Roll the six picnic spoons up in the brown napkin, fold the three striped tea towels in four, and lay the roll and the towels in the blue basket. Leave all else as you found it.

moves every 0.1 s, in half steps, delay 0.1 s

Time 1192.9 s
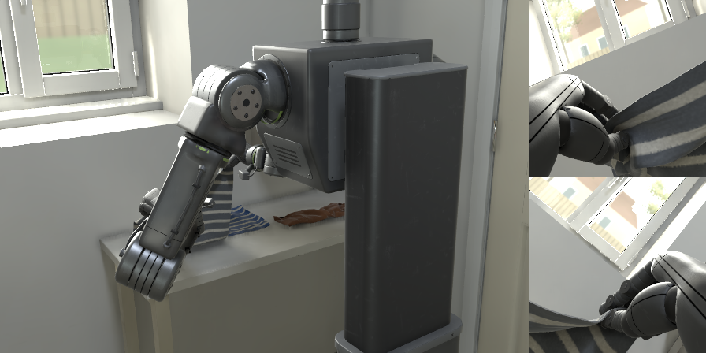C517 R473596606446564556456423546000t513534605i520541605m504541606r489539602l477540592e582597576 L434616582476561575562569464000t513460602i518451606m503454604r489458602l477456592e452600466

R510480490 L498432480495516527500
R512478489506500503500 L500430483495514527500e448458480
R512478489506500503500 L502430484494514525500e447454484
R512476489504500504500 L503430483494514525500e448452486
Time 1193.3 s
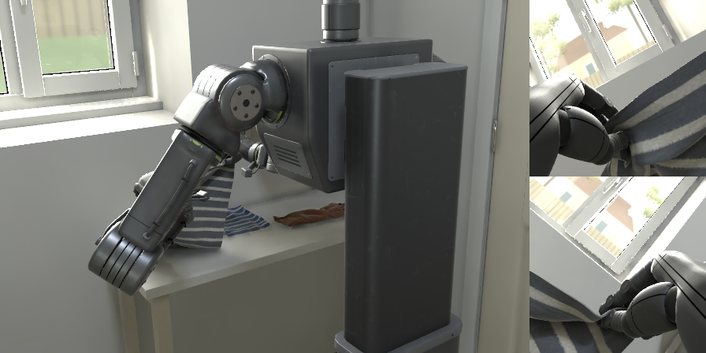C517 R474592605445561557458421544000t513534605i520541605m504541606r489539602l477540592e583597576 L433604579473560575546577455000t513460602i518451606m503454604r489458602l477456592e443594461

R512476489504500504500 L503428483496514525500e452450485
R510476488504500504500 L505428485496514525500
R512478489 L505434485495514524500
R509484492503500503500 L503454489497510517500
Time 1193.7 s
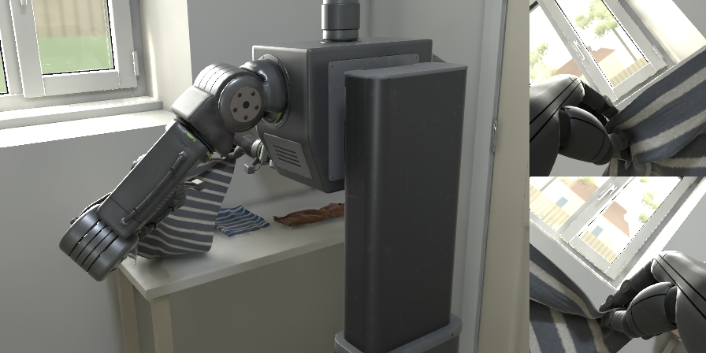C517 R476588603444559558459419542000t513534605i520541605m504541606r489539602l477540592e584597576 L433592576470558576530581450000t513460602i518451606m503454604r489458602l477456592e434585458

L503476494
hold
hold
hold
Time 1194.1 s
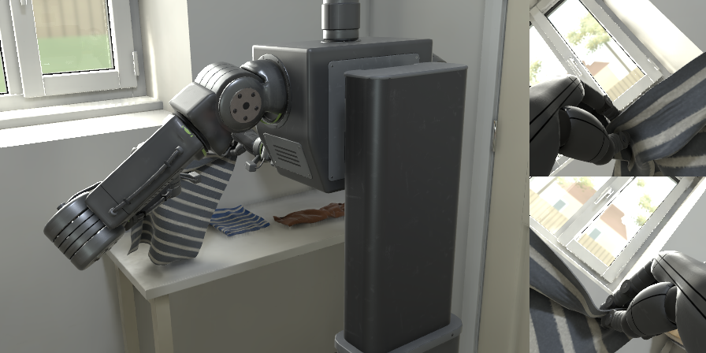C517 R477586602443557559460418541000t513534605i520541605m504541606r489539602l477540592e585597576 L433587575469557576522582447000t513460602i518451606m503454604r489458602l477456592e431580456

hold
hold
hold
hold
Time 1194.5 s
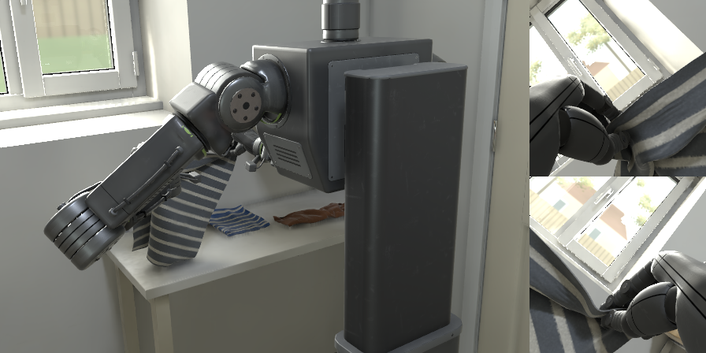C517 R477586602443557559460418541000t513534605i520541605m504541606r489539602l477540592e585597576 L433587575469557576522582447000t513460602i518451606m503454604r489458602l477456592e431580456

hold
hold
hold
hold
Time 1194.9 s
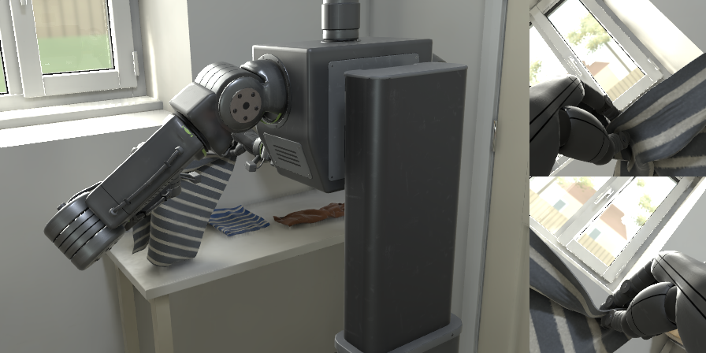C517 R477586602443557559460418541000t513534605i520541605m504541606r489539602l477540592e585597576 L433587575469557576522582447000t513460602i518451606m503454604r489458602l477456592e431580456

hold
hold
hold
hold
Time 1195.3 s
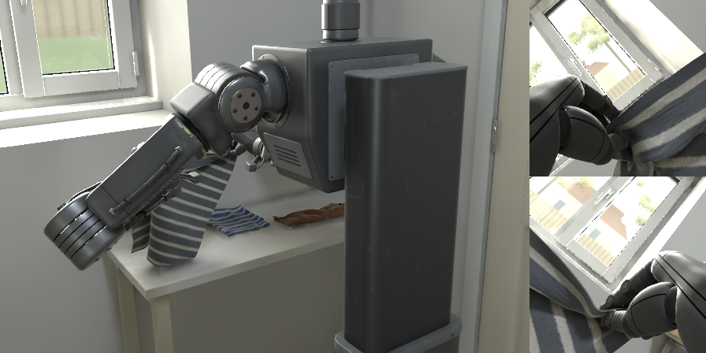C517 R477586602443557559460418541000t513534605i520541605m504541606r489539602l477540592e585597576 L433587575469557576522582447000t513460602i518451606m503454604r489458602l477456592e431580456

hold
hold
hold
hold
